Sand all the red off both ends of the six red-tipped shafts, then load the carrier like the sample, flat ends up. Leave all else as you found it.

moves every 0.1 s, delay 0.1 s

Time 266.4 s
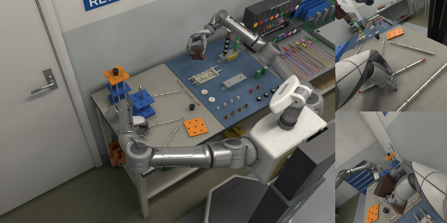C551 R535776576493542410401505510035t513520635i525573636m507571636r489578632e635775572 L465841482511598483417500444000t518458621i519440622m507453577r489456568e470765405

R506482497505512500500 L501494498
R508478496505513501500 L502490499
R508481496504512501500 L502487499t500496499i501504499
R507483497504511501500 L501487500t500495498i501505498m500500499r500500499
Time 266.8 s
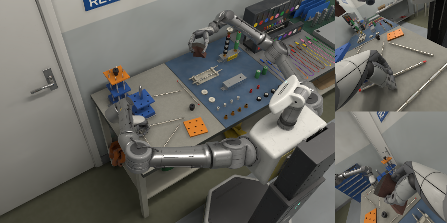C551 R536770575480547414403503524035t513520635i525573636m507571636r489578632e645773574 L465839482511598483417500444000t518458622i519440623m507453577r489456568e470765404

R506483497504511500500e523487502 L503485500t500494498m500500498r500499498
R506480496505513500500e524482502 L515477498501503501500t501493498i501507497m500500497e502488496
R507479496505513500500e524481501 L528470495502506501500t500492497r500499498e504482490
R507484496503509501500 L542471493504509502500t500491497i501508496
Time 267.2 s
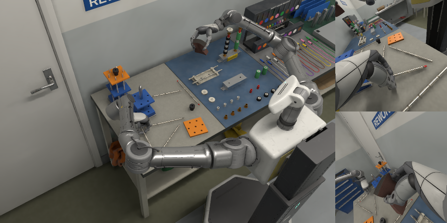C551 R537763574466553422409502541035t513520635i525573636m507571636r489578632e656768576 L468832482510598483415500447000t518458622i519440624m507453574r489455566e471762402

R504493498501503501500 L550478492505510502500t501490496i502510495
L554483492505511502500t501489496
L553483493505512501500t501488495i502511494
L554483492505512501500t501488494i501513493
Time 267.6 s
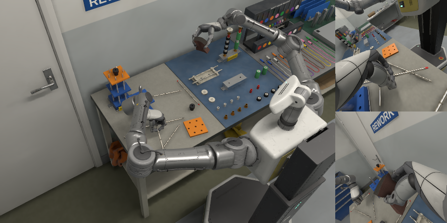C551 R538761574462554425411500545035t513520635i525573636m507571636r489578632e660765576 L487823479505599489409499459000t518457623i520440624m507453574r489455565e473755395

L555482491505512501500t501487494
L555482491505512501500t501486494i503514492
L555482492505512500500t501485494i503515492m500499499r500500499
L555483492505512500500t501484493i503516491e501492505
